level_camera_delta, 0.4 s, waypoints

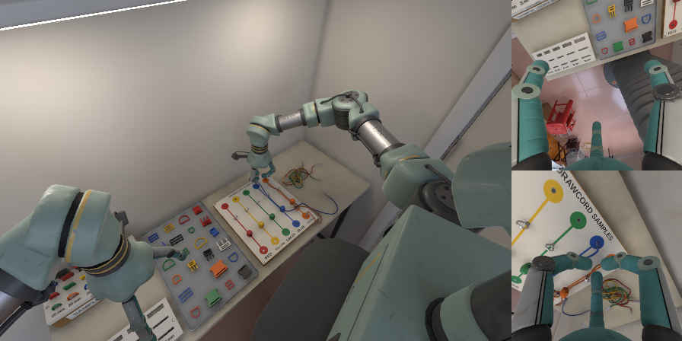R 10 702 626, 0 100 0, 49 0 87, 16, tips 0 -16 133, 13 8 133, -14 8 133. L -207 467 136, 0 100 0, 62 0 78, 142, tips 0 82 147, 71 -41 147, -71 -41 147. Base. Camera 1537, 0 73 69, 100 1 0

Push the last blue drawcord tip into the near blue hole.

R664495469500529499499t500500500i499500500m500500500 L501500500 B500500500
